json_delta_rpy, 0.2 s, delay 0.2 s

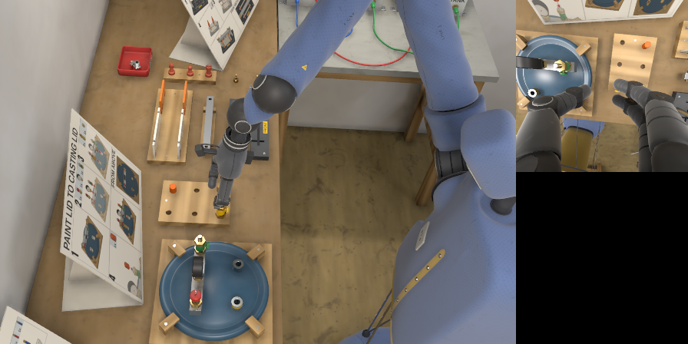R 650 -79 186, 18 7 -98, 21 -98 -3, 37, tips 0 -30 177, 15 29 178, -15 30 179. Base. Camera 467 826 1389, 6 -63 -77, -98 -19 7

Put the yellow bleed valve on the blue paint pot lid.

{"arm": {"position": {"x": -0.1, "y": -15.2, "z": -25.8}, "rotation": {"roll": -2.0, "pitch": 3.0, "yaw": 18.9}}}
